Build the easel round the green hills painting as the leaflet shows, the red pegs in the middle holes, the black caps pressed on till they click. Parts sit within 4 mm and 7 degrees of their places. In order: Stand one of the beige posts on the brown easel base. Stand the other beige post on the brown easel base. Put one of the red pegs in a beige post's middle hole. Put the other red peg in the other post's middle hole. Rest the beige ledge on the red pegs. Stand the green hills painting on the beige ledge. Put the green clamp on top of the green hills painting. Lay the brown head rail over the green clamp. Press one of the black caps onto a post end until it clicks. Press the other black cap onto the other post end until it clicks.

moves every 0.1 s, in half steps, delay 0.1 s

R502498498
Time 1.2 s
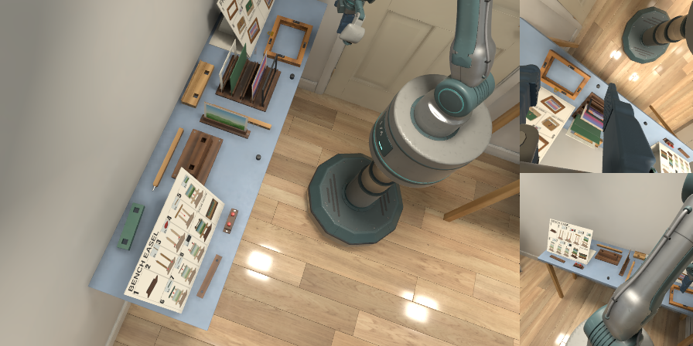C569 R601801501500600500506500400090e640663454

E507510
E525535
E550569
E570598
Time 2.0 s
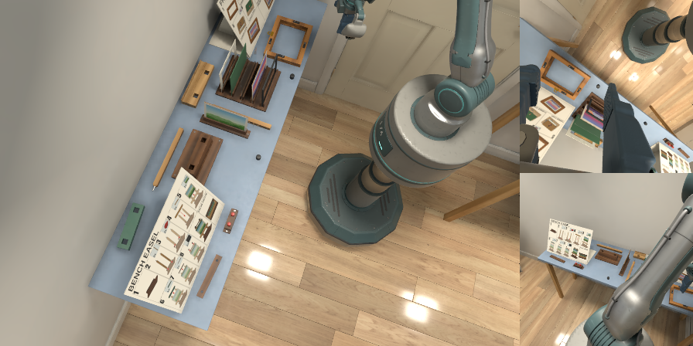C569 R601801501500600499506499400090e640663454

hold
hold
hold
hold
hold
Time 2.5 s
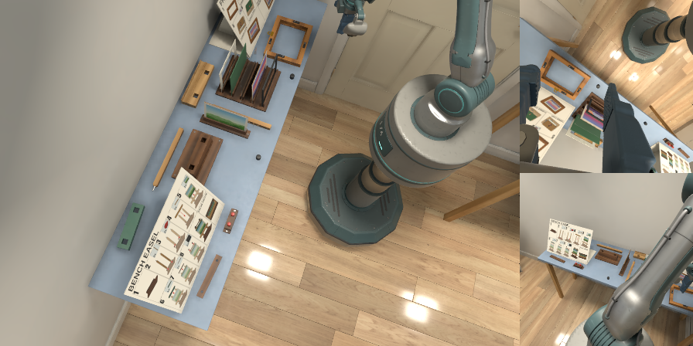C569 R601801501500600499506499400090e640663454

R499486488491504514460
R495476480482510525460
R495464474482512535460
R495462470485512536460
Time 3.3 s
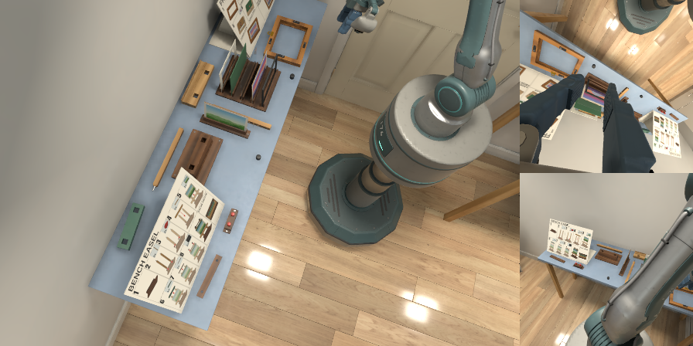C569 R599794495476596489499488401036e648659451

hold
hold
hold
hold
hold
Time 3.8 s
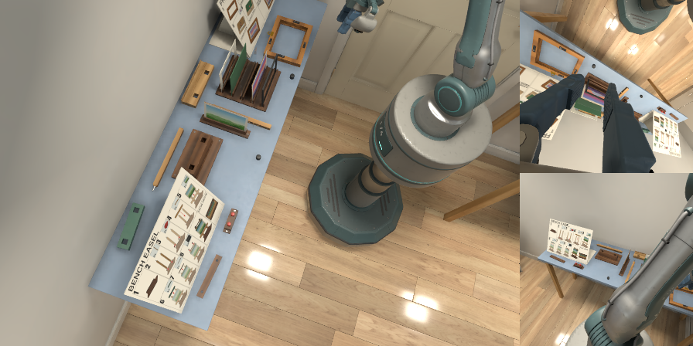C569 R599794495476596488499488401036e648659451

hold
R504496496
R506496496
hold
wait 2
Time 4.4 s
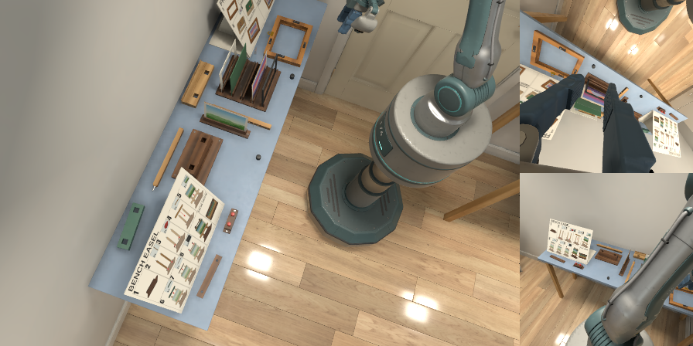C569 R599794495476596488499488401036e649659451

B502501500
B507505500
B514511500
B522518500
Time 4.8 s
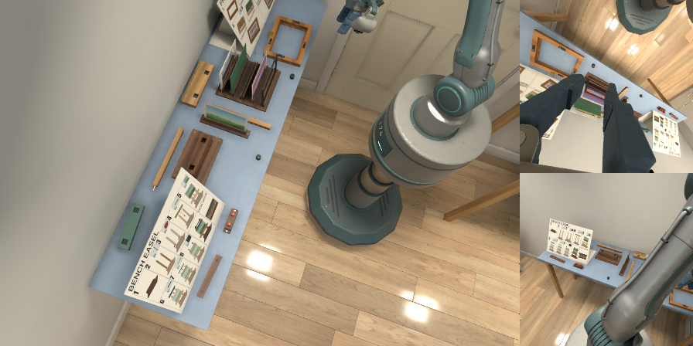C569 R598794494476596488499487401036e648659450

B530524499
B537530499
B543535499
R500498498 B549539500
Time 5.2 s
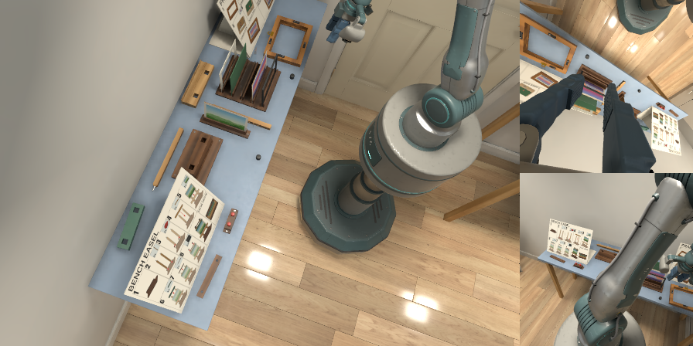C569 R586794483476596488499488401036e637659440

B553542500
B556544499
B558545499
B559546499
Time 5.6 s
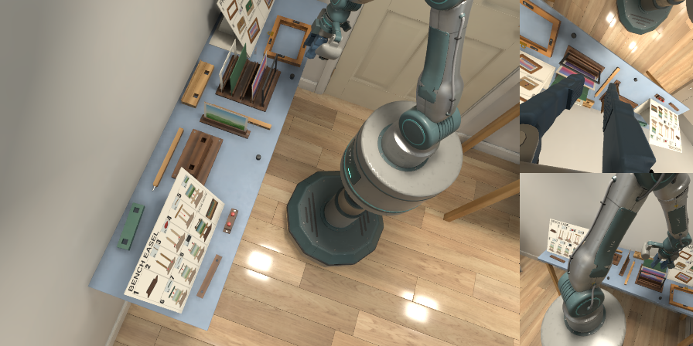C569 R563794463476596488498488401036e612659418

B559547499
B557546499
B554543500
B551540500
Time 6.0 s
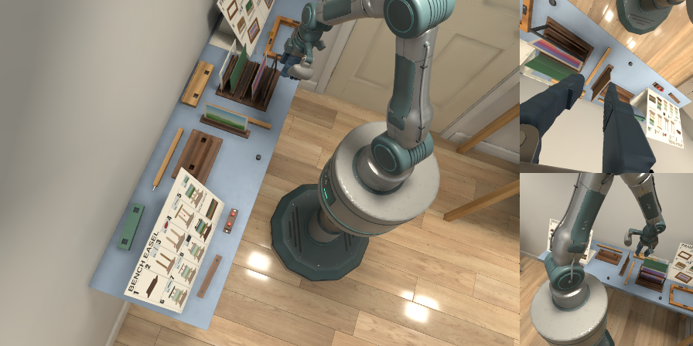C569 R544794445476596489498488401036e595659403

B546536499
B541532499
B534527500
B527521500
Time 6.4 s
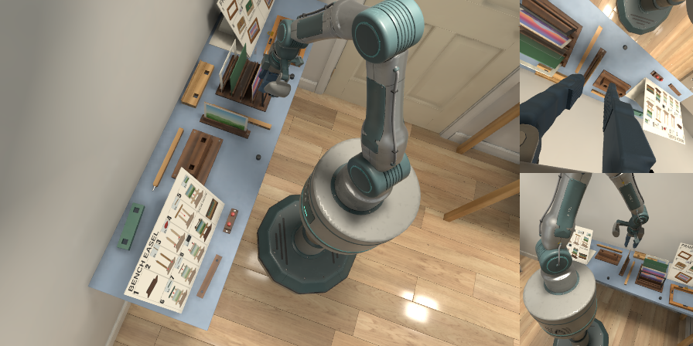C569 R527794431476596489498488401036e578659388

B519515500
B511509499
hold
hold
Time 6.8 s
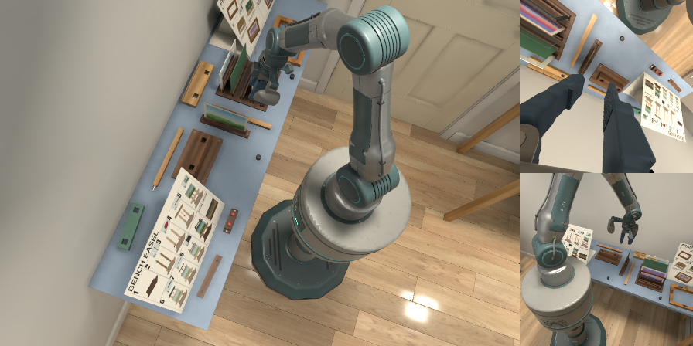C569 R520794425476596489498488401036e569659381

hold
hold
hold
hold
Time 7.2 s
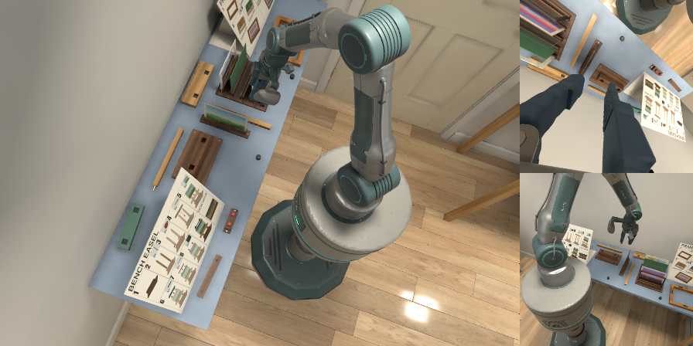C569 R520794425476596489498488401036e569659380

hold
hold
R502502498
R502510498e498514502
R502522498e500528500
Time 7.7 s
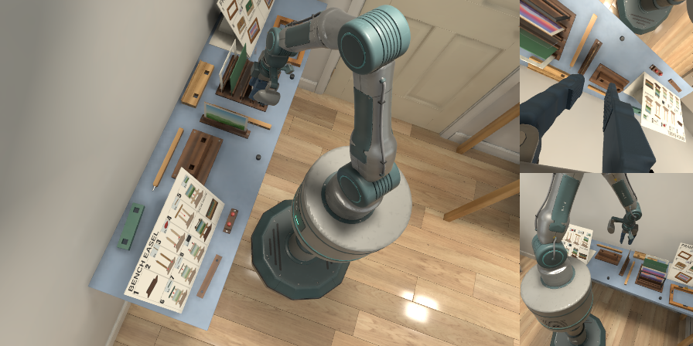C569 R520794425476596489498488401036e569659381

R502534498e500540500
R502542498e498544502
R502550498e496548506
R504552498e496550508
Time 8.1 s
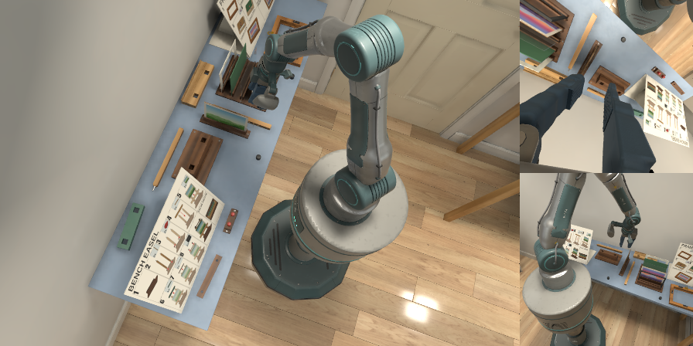C569 R520802425476596489498488401036e569666381

R504548498e498548504
R504546498e498548504
R502544498e498548502
R502544498e498548502
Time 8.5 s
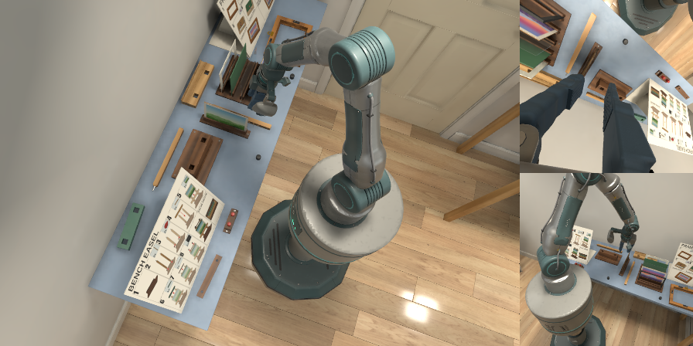C569 R520813425476596489498488401036e569675381

R502540498e500546500
R502542498e498546502
R502540498e500544500
R502542498e498546502
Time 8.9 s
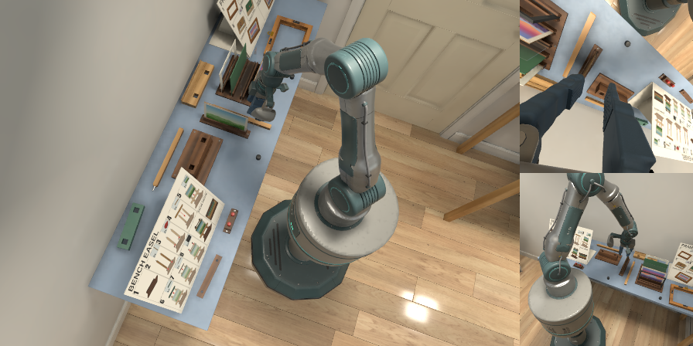C569 R520822425476596489498488401036e569684381

R502540498e500544500
R502542498e498546502
R502542498e498546502
R502542498e498546502
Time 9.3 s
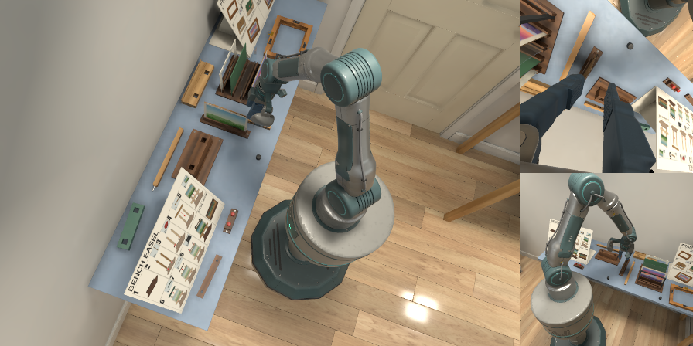C569 R520831425476596489498488401036e569693381

R502540498e500544500
R502540498e500546500
R502542498e500546502
R502544498e498546502
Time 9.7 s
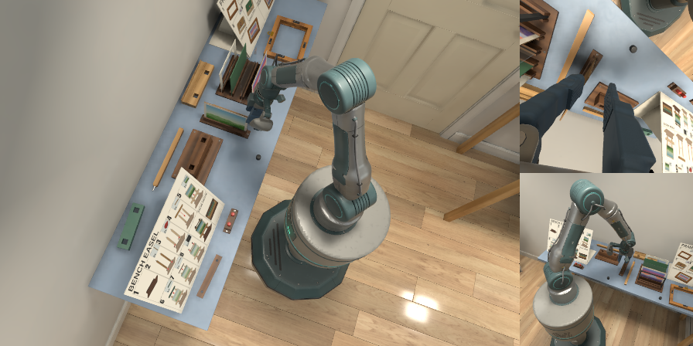C569 R520841425476596488498488401036e569705381

R502542498e498546502
R502538498e500544500
R502530498e504540494
R502518500e504530494
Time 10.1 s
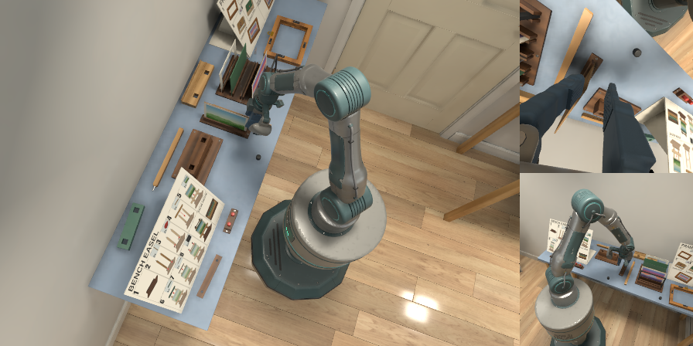C569 R520848425476596488498488401036e569711381

R502506500
hold
hold
R502500498
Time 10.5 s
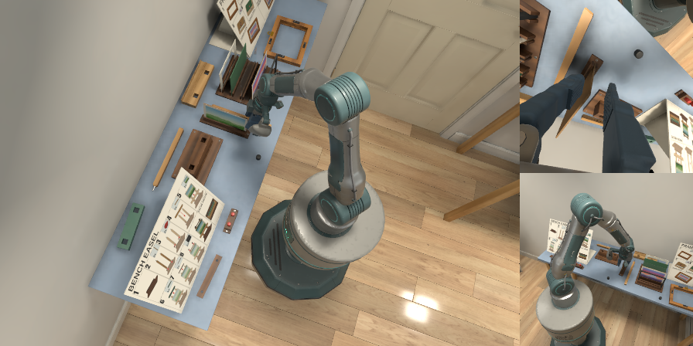C569 R520850425476596489498488401036e569715380

hold
hold
hold
R508502506499506514500
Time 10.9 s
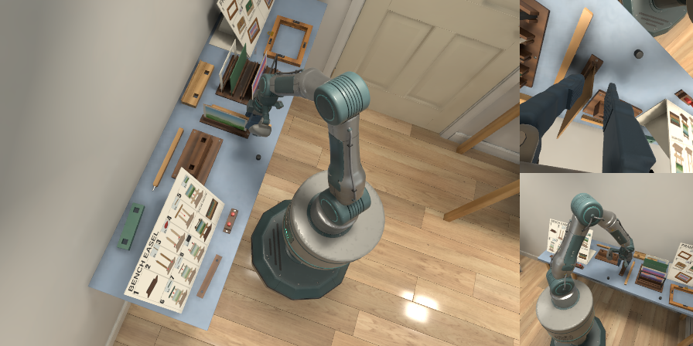C569 R520850425476596489498488401036e569715380

R517506513499514526500
R532512526504520532500
R542516536509522529500
R554522543515526522500
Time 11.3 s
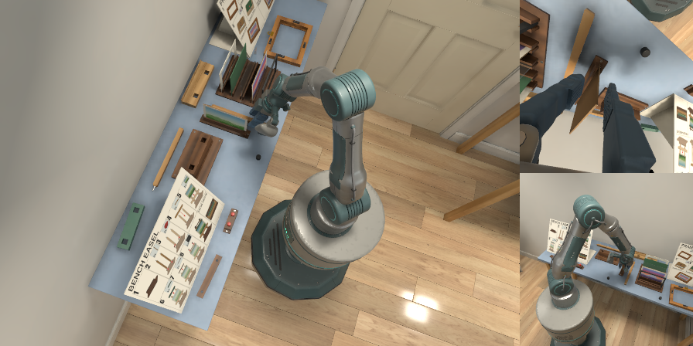C569 R524852429460591493490488401036e573715383

R560528545517528515500
R541530539518530509500
R512534532517528502500
R487536518512518497500
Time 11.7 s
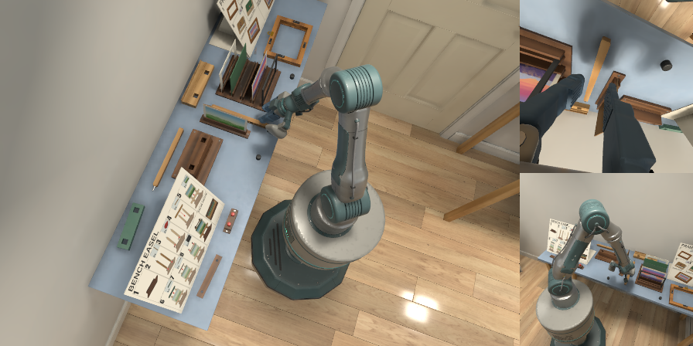C569 R533858437451586511472496404036e579717389

R477538506
R482524502502502499500
hold
hold
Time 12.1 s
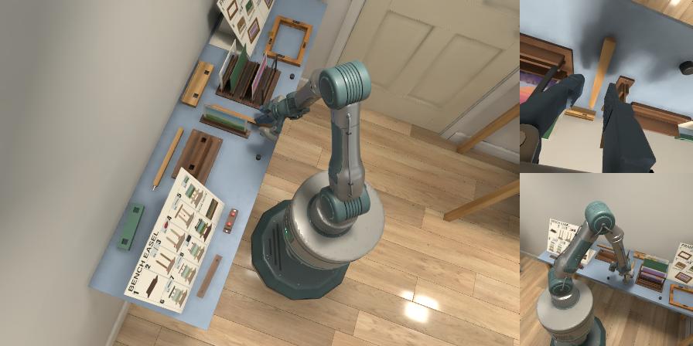C569 R529864439453587517466500406036e574721394

R501496497
hold
hold
hold
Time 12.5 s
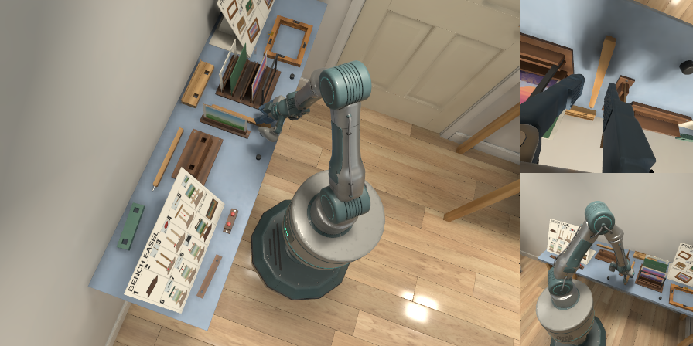C569 R529864439453587517466500406036e574721394

R499498498
hold
hold
hold
R499518503
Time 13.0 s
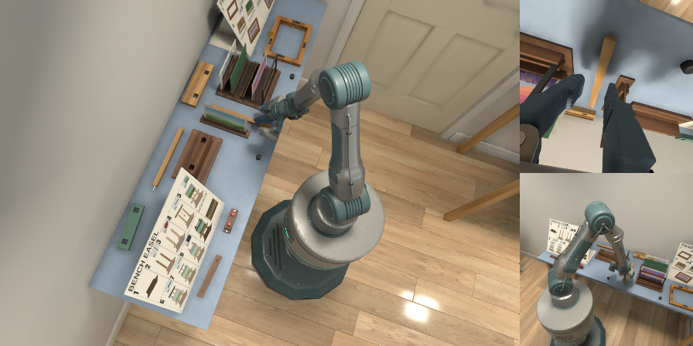C569 R529864439453587517466500406036e573721394

R496538508
R493550509
R492544507
R492536503
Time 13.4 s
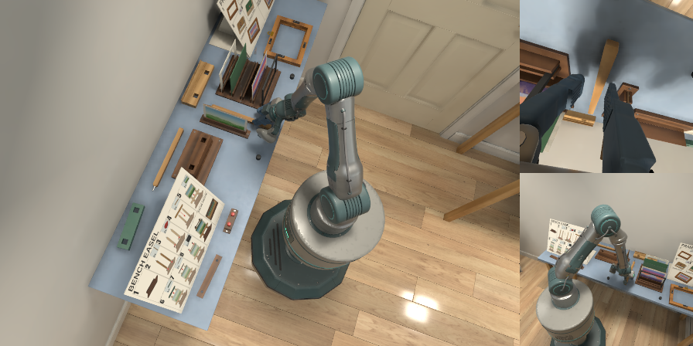C569 R528872441453587517466500406036e571725399

R494528502
R497518503
R499510504500500500486
R501504504
